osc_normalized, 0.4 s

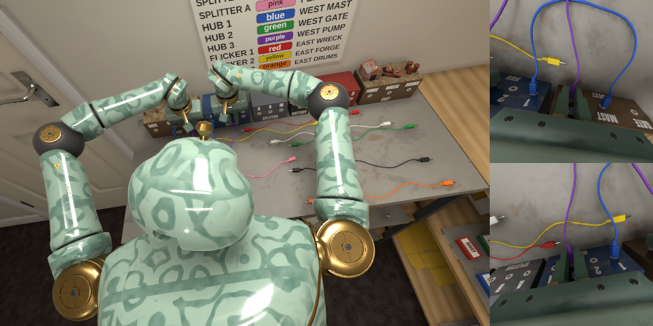R 630 -66 52, 9 0 -100, 1 100 0, 11. L 630 78 55, 17 0 -99, 1 100 0, 11. Base. Camera 68 -95 692, 51 2 -86, -13 -99 -9

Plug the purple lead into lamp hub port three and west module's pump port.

[0.020, 0.000, 0.001, 0.000, 0.000, 0.000, 1.00, 0.020, 0.001, 0.001, 0.000, 0.000, 0.000, 1.00, -0.002, 0.000, 0.000]
